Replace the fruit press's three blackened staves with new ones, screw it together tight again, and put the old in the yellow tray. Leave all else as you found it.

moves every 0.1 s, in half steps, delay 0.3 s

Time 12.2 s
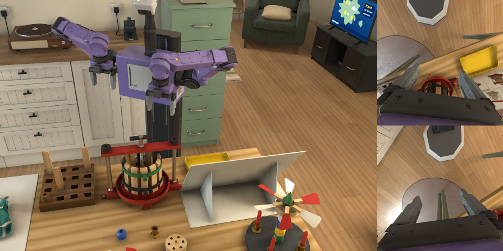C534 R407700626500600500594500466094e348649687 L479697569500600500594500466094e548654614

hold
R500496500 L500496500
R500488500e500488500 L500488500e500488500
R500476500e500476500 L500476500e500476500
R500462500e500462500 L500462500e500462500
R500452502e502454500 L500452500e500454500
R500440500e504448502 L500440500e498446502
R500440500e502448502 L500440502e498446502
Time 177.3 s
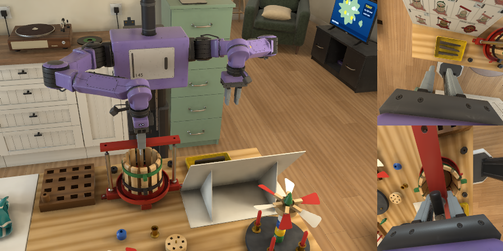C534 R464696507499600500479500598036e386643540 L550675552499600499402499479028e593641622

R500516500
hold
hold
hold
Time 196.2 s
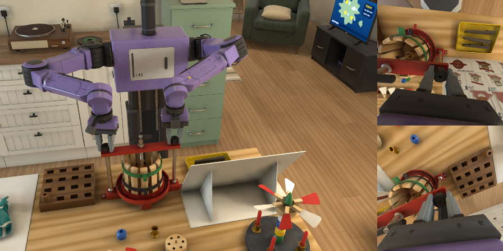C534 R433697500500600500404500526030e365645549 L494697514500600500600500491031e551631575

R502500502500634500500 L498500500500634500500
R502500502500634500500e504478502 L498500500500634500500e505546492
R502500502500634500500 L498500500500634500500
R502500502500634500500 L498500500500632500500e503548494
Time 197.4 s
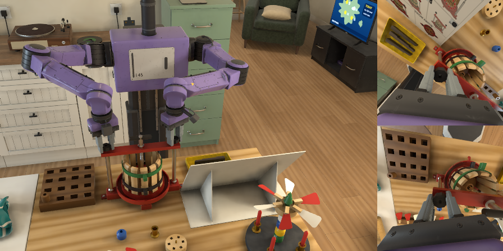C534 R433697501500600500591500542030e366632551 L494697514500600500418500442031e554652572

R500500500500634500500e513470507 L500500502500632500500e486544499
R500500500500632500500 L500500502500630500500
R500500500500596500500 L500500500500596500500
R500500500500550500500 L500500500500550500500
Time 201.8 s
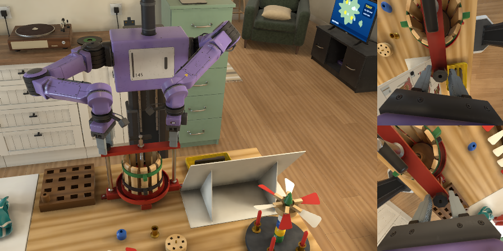C534 R433697501500600500474500403042e365655548 L494697514500600500508500600043e541615578

R500500500500500500460 L500500500500500500460
R500500500500500500468 L500500500500500500466
hold
R502500500500518500500 L500500500500518500500
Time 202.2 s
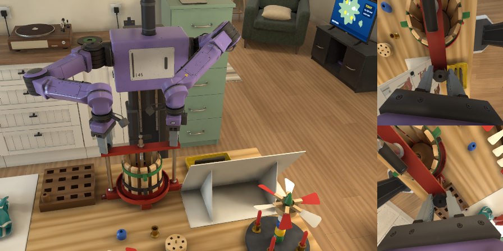C534 R433697500500600500474500403031e365655548 L494697514500600500508500600031e541615578

R502500500500560500500e498490500 L500500500500560500500e521522494
R502500500500602500500 L500500500500602500500
R502500502500626500500e498478502 L500500500500626502500e535544489
R502500502500634500500 L500500500500634502500
R502500502500634500500 L500500500500634500500e529546489
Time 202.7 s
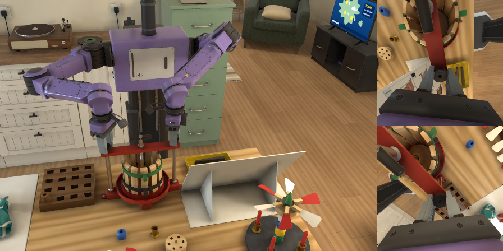C534 R433697500500600500462500408030e365654548 L494697514500600500521500598031e542616578

R502500502500634500500e500474502 L500500500500634500500
R502500502500634500500 L500500500500634502500
R502500502500634500500e500480502 L500500500500634500500
R502500502500634500500 L498500500500634500500e515542491
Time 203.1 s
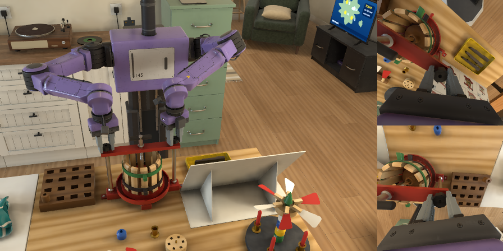C534 R433697500500600500406500465030e365649548 L494697514500600500586500551031e548624576

R502500502500634500500 L498500500502632500500
R502500502500634500500 L498500500500632500500e511548491
R502500502500634500500 L498500500500634500500
R502500502500634500500e504474502 L498500500502634500500e505544492
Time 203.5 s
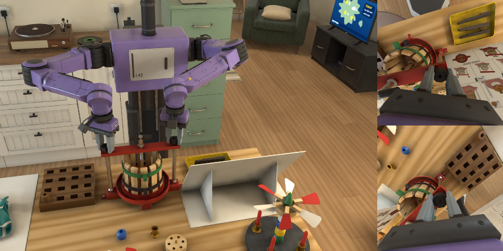C534 R433697500500600500411500546030e365645549 L494697514500600500595500470031e552632575

R502500502500634500500 L498500500500634500500
R502500502500634500500 L498500500500632500500e503544494
R502500500500634500500 L498500500500632500500
R502500500500634500500e506474503 L498500500500634500500e496546498
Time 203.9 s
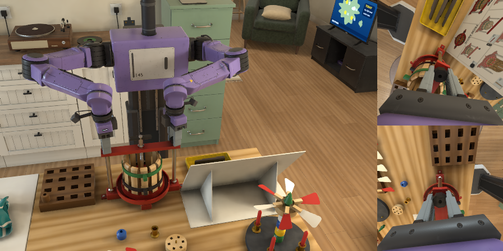C534 R433697500500600500476500597030e365640549 L494697514500600500540500409031e554640574

R502500500500634500500 L498500500500634500500
R502500500500634500500e506474505 L498500500500634500500e496544496
R502500500500634500500 L498500500500632500500
R502500500500632500500e510472505 L498500500500632500500e492544497
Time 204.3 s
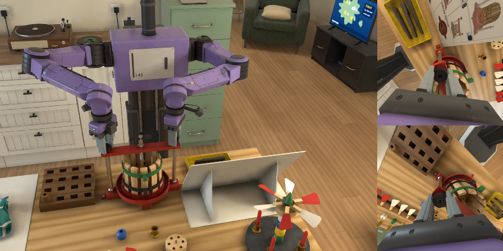C534 R433697500500600500557500582030e366635550 L494697514500600500459500409031e554647573

R502500500500632500500 L498500500500634500500
R502500500500634500500e511470507 L500500500500634500500e488546499
R502500500500634500500 L500500500500634500500
R502500500500634500500e515466508 L500500500500634500500e484544498
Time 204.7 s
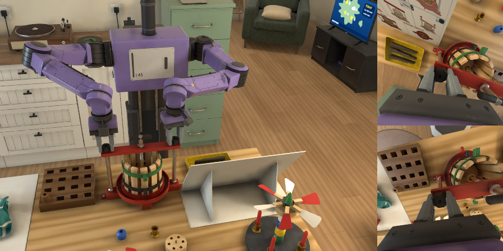C534 R433697501500600500599500512030e367629551 L494697514500600500404500470031e554655572

R500500500500614500500 L500500500500616500500
R500500500500572500500 L500500500500572500500
R500500500500530500500
hold
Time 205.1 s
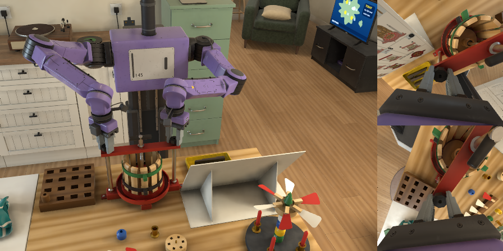C534 R433697500500600500567500426030e371622553 L494697514500600500421500561031e551664572

hold
R500500500500500500512 L500500500500500500512
hold
hold
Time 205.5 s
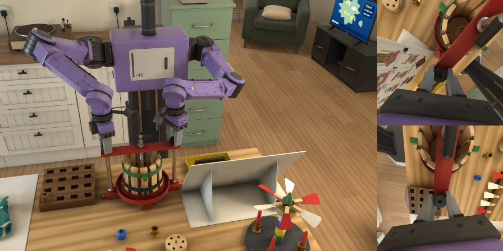C534 R433697500500600500550500413030e371620553 L494697514500600500435500576031e551665572

hold
R500500502500496500500 L500500500500498500500
R500500502500462500500 L500498502500462500500e504492500
R502500500500416500500e487528493 L500498500500416500500
R500500500500382500500 L500500500500380500500
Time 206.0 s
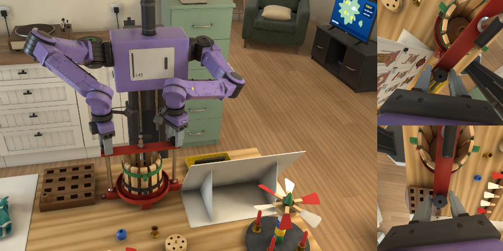C534 R433697500500600500550500413042e371620553 L494697514500600500435500576043e551665572

R500500500500370500500e483538492 L500500500500370500500e512460499
R500500500500368500500 L500500500500368500500
R500500500500366500500e489538491 L500498500500368500500e508462503
R500500500500366500500 L500498500500366500500
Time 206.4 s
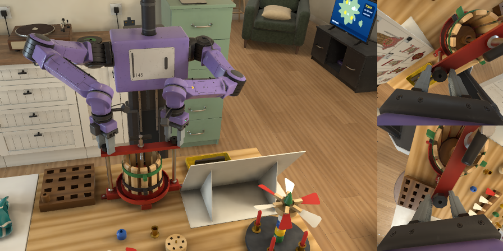C534 R433697501500600500581500441042e369624552 L494697514500600500410500543043e552661572

R500500500500366500500 L500500500500366500500e506464503
R500500500500368500500e492528495 L502500500500368500500
R500500500500368500500 L502500502500368500500
R500500502500368500500e494532495 L502498502500368500500e502458502
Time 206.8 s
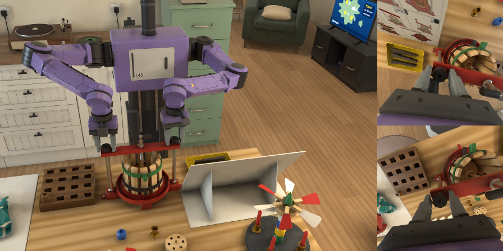C534 R433697501500600500598500522042e367631551 L494697514500600500408500461043e554654572

R500498502500366500500 L500498500500366500500
R500500502500366500500 L500500500502366500500e496460504
R500500500500368500500 L498500500502368500500
R500500500500368500500e496530496 L500500500500368500500e492462503
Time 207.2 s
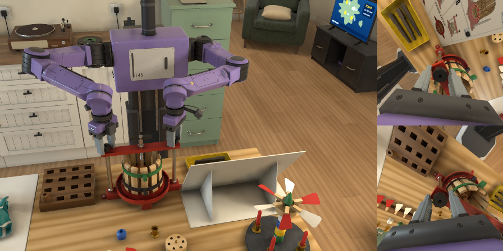C534 R433697500500600500549500587042e366636550 L494697514500600500468500405043e554646573

R500500500498368500500 L500498500500368500500
R500500500498366500500 L500498502500368500500e491464505
R500500500500368500500 L500498500500368500500
R500500500500368500500e500528496 L500500500500368500500e487462507
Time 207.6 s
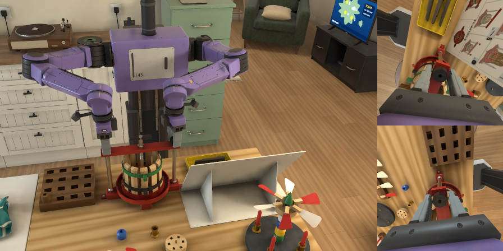C534 R433697501500600501467499594042e365640549 L494697514500600500550500413043e553638573

R502500500500368500500 L500500500500366500500
R500500500500366500500e498532498 L500500500500366500500e483460508
R500500500500366500500 L500498500500368500500
R500500500500366500500 L500500502500368500500e479462510
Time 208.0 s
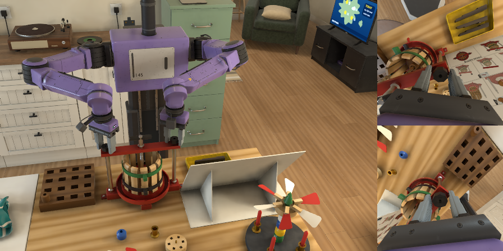C534 R433697501500600500404500528042e365647548 L494697514500600500599500490043e550629575

R500500500500368500500 L500500500500368500500
R500500500500368500500e502528498 L500500502500366500500e473460511
R500500500500370500500 L500498500500370500500
R500500502500404500500 L500498500500406500500e481474508
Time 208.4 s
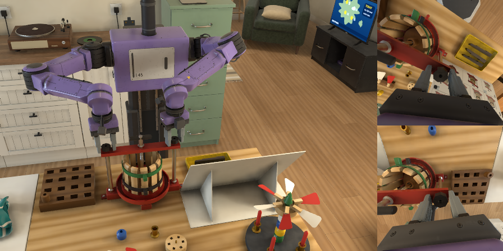C534 R433697500500600500416500446042e365651548 L494697514500600500574500568043e546621577

L500500500498452500500
R500500500500486500500
L502500500500498500500
R502500500
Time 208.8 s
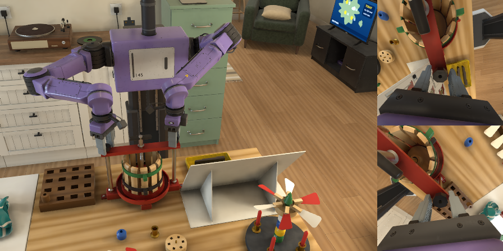C534 R433697501500600500468500405042e365655548 L494697514500600500514500599043e542616578

hold
R500500500500502500460 L500500500500502500460
R500500500500502500460 L500500500500500500460
R500500500500500500463 L500500500500500500469
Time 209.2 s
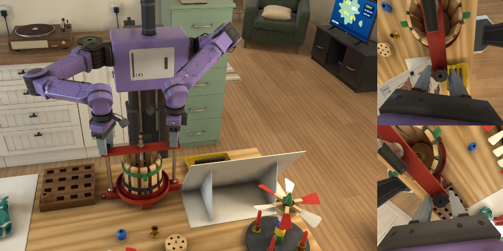C534 R433697501500600500474500403042e365655548 L494697514500600500508500600043e542616578

hold
R500500502500502500500 L500500500500504500500
R500500502500538500500 L500500500500538500500
R500500502500584500500e498488502 L500500500500584500500e523526492
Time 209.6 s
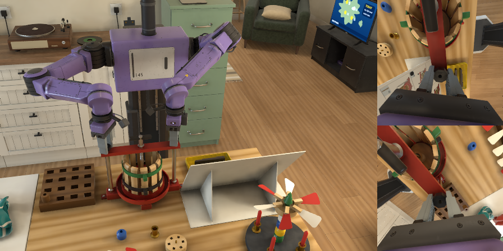C534 R433697500500600500474500403030e365655548 L494697514500600500508500600031e542616578

R500500502500620500500 L500500500500618500500
R502500502500632500500 L500500500500632500500e533544489
R502500502500634500500 L500500500500634500500
R502500502500634500500e498476502 L500500500500634502500e527546491
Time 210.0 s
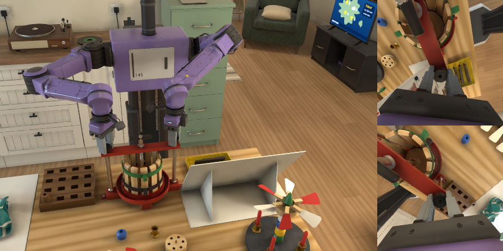C534 R433697500500600500437500422030e365653548 L494697514500600500548500588031e545619577

R502500502500634500500 L500500500500634502500
R502500502500634500500e500478502 L500500500500634500500e521548490
R502500502500636500500 L498500500500634500500
R502500502500636500500e500476502 L498500500500632500500e515548491
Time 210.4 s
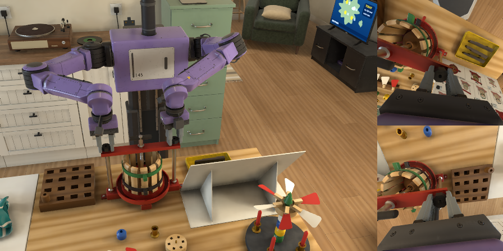C534 R433697500500600500401500485030e365649548 L494697514500600500595500532031e549625576

R502500502500634500500 L498500500500632500500
R502500502500634500500e502476502 L498500500500634500500e511546493
R502500502500634500500 L498500500500634500500
R502500502500636500500e504474502 L498500500502634500500e503546492
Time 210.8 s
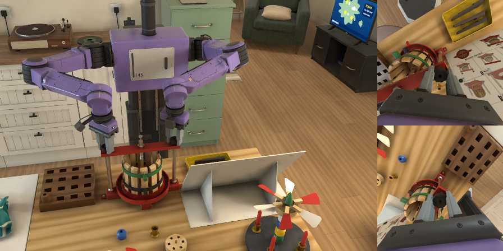C534 R433698500500600500423500564030e365644549 L494697514500600500587500451031e552633574

R502500502500634500500 L498500500502634500500
R502500502500634500500e506474503 L498500500502634500500e501546494
R502500500500634500500 L498500500500634500500
R502500500500636500500e508474503 L498500500500632500500e498544496
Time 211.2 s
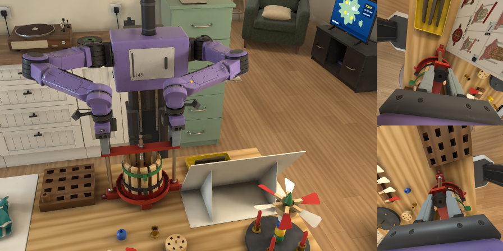C534 R433698500500600500497500600030e365640549 L494697514500600500521500402031e554641573

R502500500500636500500 L498500500500634500500
R502500500500634500500e508472505 L498500500500634500500e494544495
R502500500500634500500 L498500500500634500500
R502500500500634500500e510470505 L498500500500632500500e490544497
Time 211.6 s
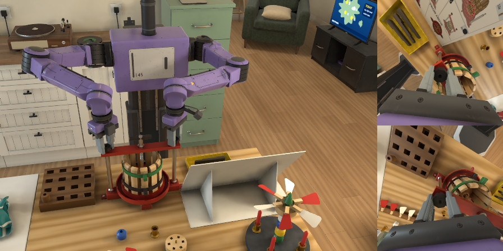C534 R433698501500600500580500560030e366633550 L494698514500600500432500426031e554650573

R502500500500634500500 L500500500500632498500
R502500500500634500500e514470505 L500500500500634498500e488544499
R502500500500632500500 L500500500500634500500
R500500500500630500500e515468508 L500500500500630500500e484544498
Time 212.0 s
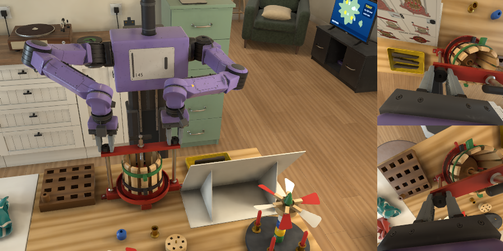C534 R433698501500600500600500490030e367629551 L494698514500600500400500491031e554656572

R500500500500596500500 L500500500500596500500
R500500500500550500500 L500500500500550500500
hold
hold
